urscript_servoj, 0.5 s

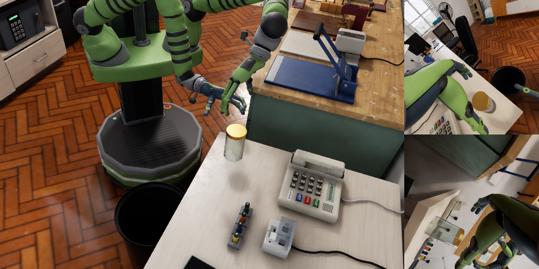R joints -53 66 -18 117 18 -78 -92, 638 128 857, 98 -20 0, 20 98 0, 118, tips 15 -28 141, 23 110 144, 6 111 144. L joints 23 51 58 72 -39 58 -37, 733 123 975, 0 0 -100, -43 90 0, 118, tips 15 28 141, 23 -110 144, 6 -110 143. Torso joints 372. Camera 1476 -348 1621, -67 31 -68, 39 92 4
servoj([-0.9211, 1.1446, -0.3167, 2.0435, 0.3098, -1.3553, -1.6003]) # right
rq_move(0) # right
set_thumb([0.015, -0.028, 0.141]) # right
set_index([0.023, 0.110, 0.144]) # right
set_middle([0.006, 0.111, 0.144]) # right
servoj([0.4051, 0.8983, 1.0087, 1.2627, -0.6722, 1.0074, -0.6411]) # left
rq_move(0) # left
set_thumb([0.015, 0.028, 0.141]) # left
set_index([0.023, -0.110, 0.144]) # left
set_middle([0.006, -0.110, 0.143]) # left
set_torso([0.372])

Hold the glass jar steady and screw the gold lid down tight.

halt
